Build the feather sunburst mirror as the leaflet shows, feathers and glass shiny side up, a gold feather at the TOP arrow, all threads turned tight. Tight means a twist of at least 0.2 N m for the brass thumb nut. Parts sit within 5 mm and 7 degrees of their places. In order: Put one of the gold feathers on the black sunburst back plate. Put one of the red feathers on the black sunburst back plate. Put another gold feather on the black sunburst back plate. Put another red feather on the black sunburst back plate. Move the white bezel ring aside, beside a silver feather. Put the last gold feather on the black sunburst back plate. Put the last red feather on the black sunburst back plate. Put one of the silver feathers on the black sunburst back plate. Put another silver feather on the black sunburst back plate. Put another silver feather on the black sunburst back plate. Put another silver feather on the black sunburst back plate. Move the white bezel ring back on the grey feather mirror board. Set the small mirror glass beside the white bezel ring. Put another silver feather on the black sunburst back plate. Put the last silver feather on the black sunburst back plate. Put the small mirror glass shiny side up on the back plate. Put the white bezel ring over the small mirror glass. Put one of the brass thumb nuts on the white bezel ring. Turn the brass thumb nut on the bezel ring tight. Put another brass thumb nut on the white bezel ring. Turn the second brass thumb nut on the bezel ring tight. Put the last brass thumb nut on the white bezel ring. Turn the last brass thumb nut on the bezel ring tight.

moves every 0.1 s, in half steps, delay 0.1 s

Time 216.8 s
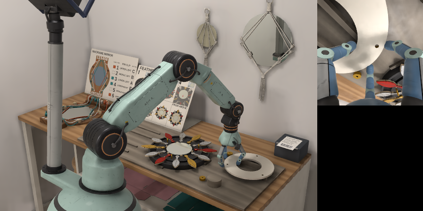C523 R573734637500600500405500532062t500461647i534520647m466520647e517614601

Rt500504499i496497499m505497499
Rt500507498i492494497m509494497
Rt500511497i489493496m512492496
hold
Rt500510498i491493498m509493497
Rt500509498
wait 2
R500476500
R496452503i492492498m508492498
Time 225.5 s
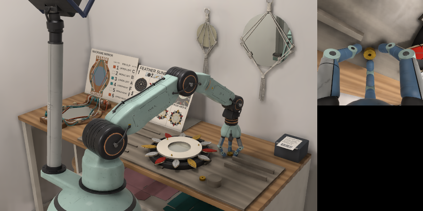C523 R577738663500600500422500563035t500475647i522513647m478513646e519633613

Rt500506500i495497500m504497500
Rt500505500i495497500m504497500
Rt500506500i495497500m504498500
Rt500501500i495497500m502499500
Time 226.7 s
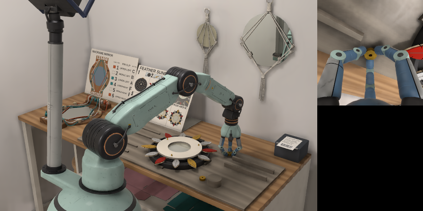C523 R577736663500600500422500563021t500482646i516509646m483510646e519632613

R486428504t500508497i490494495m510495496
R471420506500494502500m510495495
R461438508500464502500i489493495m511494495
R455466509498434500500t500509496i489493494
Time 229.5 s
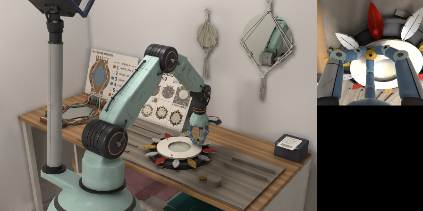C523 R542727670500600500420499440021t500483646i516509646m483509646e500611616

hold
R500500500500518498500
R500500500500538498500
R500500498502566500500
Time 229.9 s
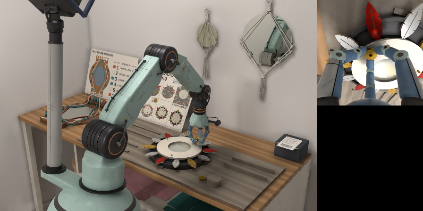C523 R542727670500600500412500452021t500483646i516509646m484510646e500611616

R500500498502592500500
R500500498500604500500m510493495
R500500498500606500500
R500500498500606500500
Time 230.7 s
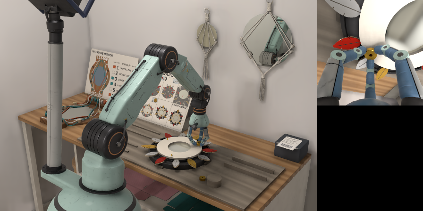C523 R542727669500600500451500587021t500483646i516509646m484510646e500610615

R500500500502606500500i486494494m510492495
R500500500502606500500
R500500500500608500500
R500500500500606500500
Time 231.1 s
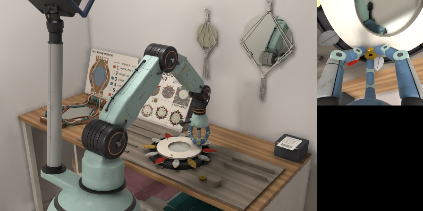C523 R542727669500600500530500595021t500483646i516509647m484510646e500610615

R498500500500606498500
R500500500500606498500
R500500500500606500500
R500500500502608500500
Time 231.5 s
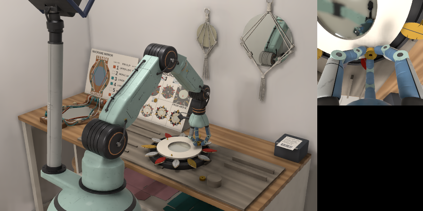C523 R541727670500600500590500544021t500483646i516509647m483509646e500610615

R500500500502606500500
R500498500500606500500
R500500500500606500500
R500500500500604500500
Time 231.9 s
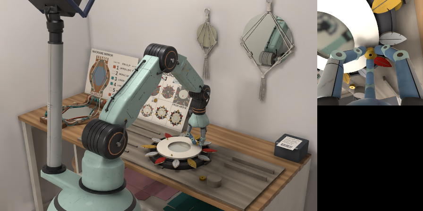C523 R541727670500600500594500465021t500483646i516509647m483509646e500610615

R502498500500604500500
R502500500500606498500
R500500500500606498500
R500498500500606500500
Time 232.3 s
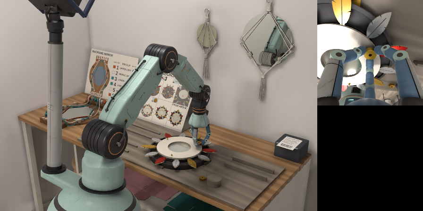C523 R542727670500600500539500408021t500482647i516509647m483509646e500610616

R502500500500606500500
R502500500500608498500
R500498500500598498500
R500498500500562500500
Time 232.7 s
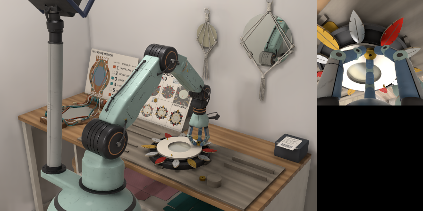C523 R542727670500600500463500407021t500482647i516509647m483509646e500611616

hold
hold
hold
R500500500502496500500t500505498i493496497m506497498
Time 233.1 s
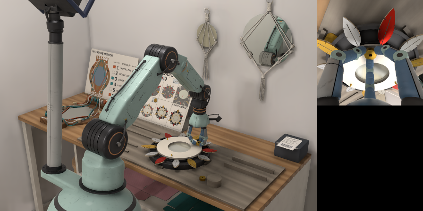C523 R542727670500600500454500411021t500482646i516509647m483509646e500611616

R498500500502484500500t500499500i499500500m501500500
R498500498500448500500t500498500i502501500m498501500
R500502500498416500500t500496500i504502500m497502500
R500502500498402500500t500496500m497503500
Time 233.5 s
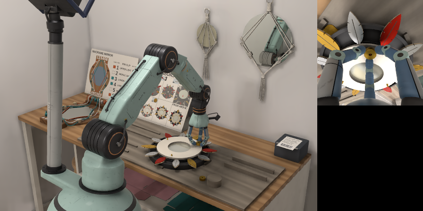C523 R542727670500600500490500401025t500480647i518511647m481509647e500611616

R500500500500398500500t500497500
R500500500500396500500i502501500m500501500
R500500500500398500500
R500500500500398502500
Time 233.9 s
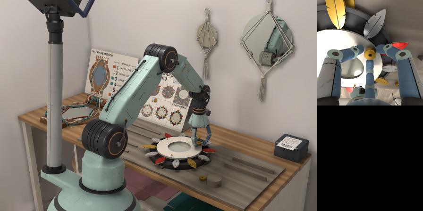C523 R542728670500600500563500422031t500477647i520512647m479511647e500610616

R500500500500398502500
R500500500500396500500
R500500500500396500500
R500500500498398500500
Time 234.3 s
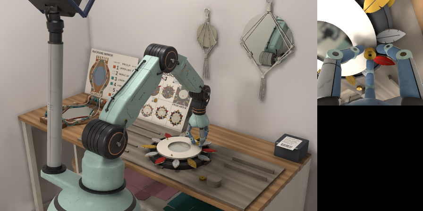C523 R542727670500600500599500489031t500477647i521512647m480511647e500610615

R500500500498398500500
R500500500500398500500
R500500500500398500500
R500500500498398500500
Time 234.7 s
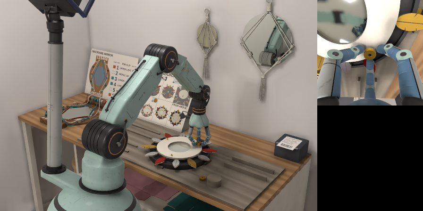C523 R542728670500600500578499562031t500477647i521512647m480511647e500610615

R500500500498398500500
R500500500500398502500
R500500500500396502500
R502500500500398500500
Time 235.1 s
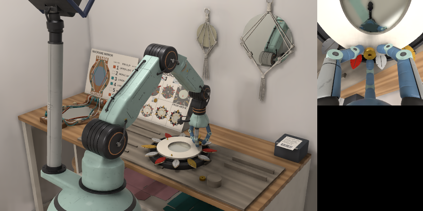C523 R542728670500600500512500599031t500477647i521512647m480511647e500610615

R500500500500398500500
R500500500498396500500
R500500500498398500500
R500500500500398500500
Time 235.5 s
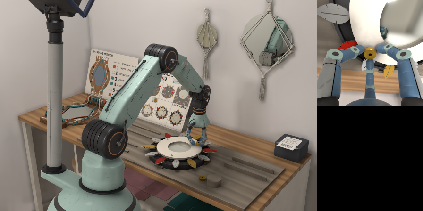C523 R542728670500600500438500579031t500477647i521512647m480511647e500611616

R500500500500398500500
R500500500500398500500
R500500500500398500500
R500500500500396500500
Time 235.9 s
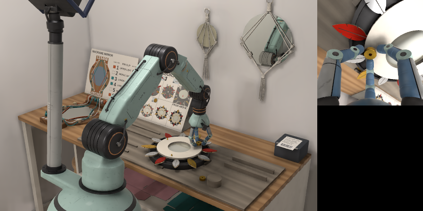C523 R542728670500600500401500513031t500477647i521512647m480511647e500610615

R500500500498398500500
R500500500498400500500
R500500500500404500500
R500500500500442500500
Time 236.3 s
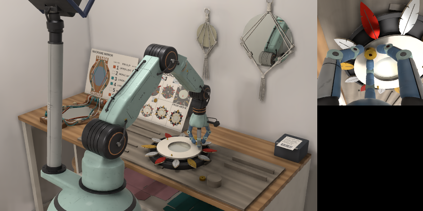C523 R542728670500600500419500441031t500477647i521512647m480511647e500611616

R500500500500480500500
R500500500
hold
Rt500505500i494497500m505497500
R500500500500502500500
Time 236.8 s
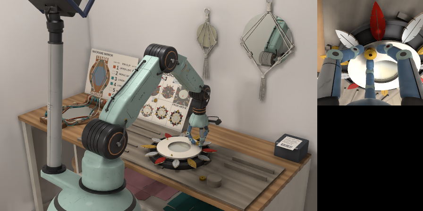C523 R542728670500600500425500434029t500478647i520512647m480511647e500611616

R500500500500508500500t500505500i494496499m505497500
R500500500500518500500t500505500i499499499m501500500
R500500500500532500500t500503499i495497498m505497498
R500500500500564500500t500506497i489495495m509494495
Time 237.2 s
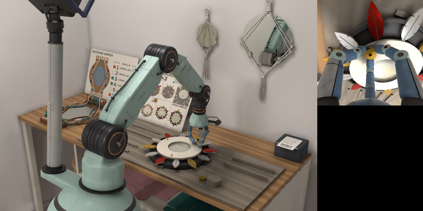C523 R542727670500600500416500445023t500482647i518510648m483511648e500611616

R500500500500592500500t500509495i484492492m514491492
R500500500502606500500t500510495
R500500500502608500500m512491493
R500498500500608500500
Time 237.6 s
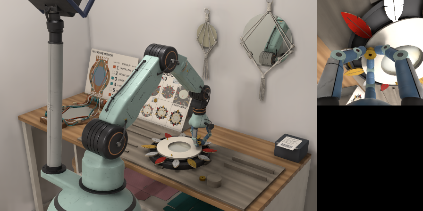C523 R542728670500600501402500517021t500482646i516509647m485510646e500610615

R500498500500608500500i486493493
R500500500500608500500
R500498500500608500500
R500498500500608500500
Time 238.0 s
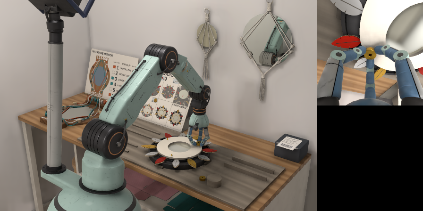C523 R542728670500600500446500584021t500482646i516509647m484510646e500611615

R500498500500608500500
R500498500500606498500
R500498500500606498500
R500498500502608500500
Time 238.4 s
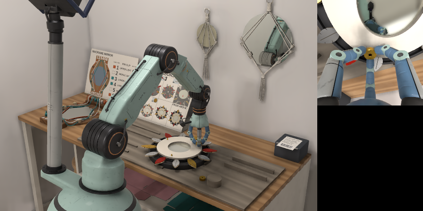C523 R542728670500600500525500597021t500482647i516509647m484509646e500611616

R500498500502608500500
R500498500500608500500
R500498500500606500500
R500498500502608500500i486494493m511491493
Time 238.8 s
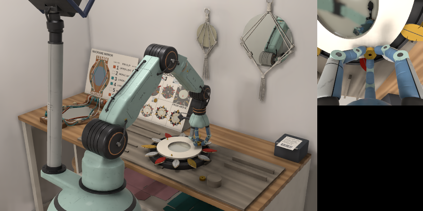C523 R542728670500600500588500548021t500482647i516509647m484509646e500611616

R500498500502608498500
R500498500500608498500
R500498500500608500500
R500498500500606500500
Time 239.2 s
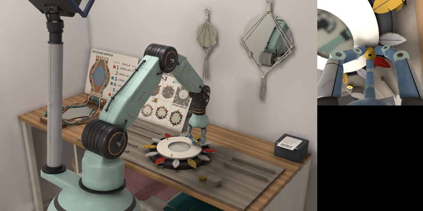C523 R542728670500600500595500469021t500482646i515510647m484509646e500611616

R500498500500608500500
R500498500502608500500
R500498500502608498500i488493494
R500498500500608498500
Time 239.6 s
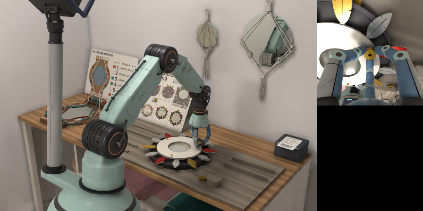C523 R542728670500600500541500409021t500482646i515510647m483509646e500610615

R500498500500608500500
R500498500500608500500
R500498500500600500500
R500498500500562500500
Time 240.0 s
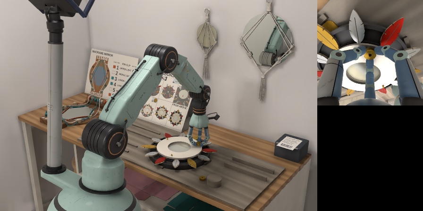C523 R542728670500600500464500407021t500482646i516510647m483509646e500611616

R500498500500522500500
Rt500509496i490494495m510492495
Rt500507497i492495497m509493496
hold
Ri492494496
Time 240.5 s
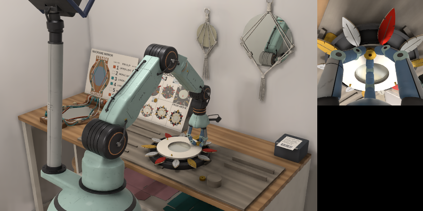C523 R542728670500600500455500411021t500482647i516510647m483509647e500611616

R500498500i491494496
R500496500
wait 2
R500498502500494500500t500506498i493496497m507495497
R500500502500482500500t500502499i498499499m502498499
R500500500500446500500t500499500i501500500m499501500
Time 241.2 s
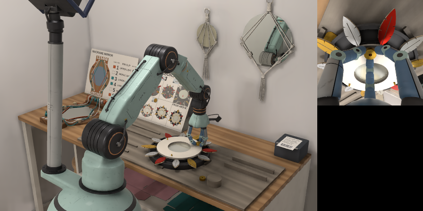C523 R542728670500600500460500408022t500482647i516511648m483509647e500611616

R500500500500410500500t500496500i503501500m497502500
R500500500500394500500t500495500i504501500m496503500
R500500500500390500500
R500500500500390500500t500498500i503501500m499501500
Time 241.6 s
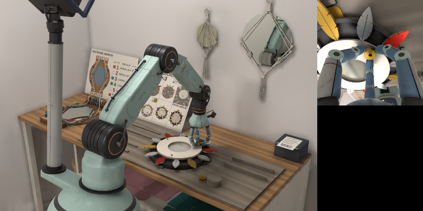C523 R542728670500600500534500406030t500477647i519512648m479511647e500611616

R500500500500392500500i501500499
R500500500498392502500m501500499
R500500498498392502500
R500500500500390500500
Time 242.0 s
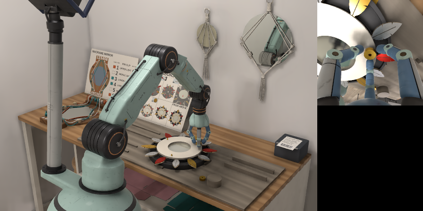C523 R542728670500600500592500462031t500477647i520512647m480511647e500611616

R500500500500390500500
R500500500500390500500
R500500500500390500500
R500500500498390500500
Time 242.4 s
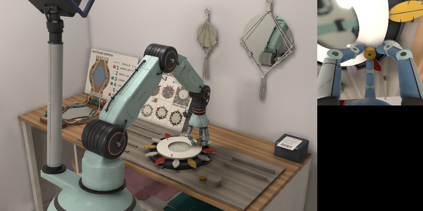C523 R542728670500600501590499543031t500477647i520512647m480511646e500610615

R500500500498390500500
R500500500498390502500
R500500500500390502500
R500500500500392500500
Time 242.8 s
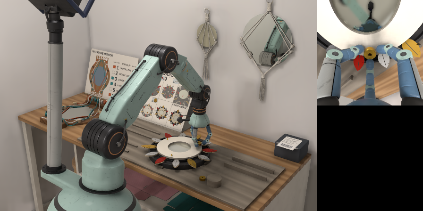C523 R542728670500600500528500596031t500477647i520512647m480511646e500611615

R500500500500392500500
R500500500498390500500
R500500500498392500500
R500500500500390500500
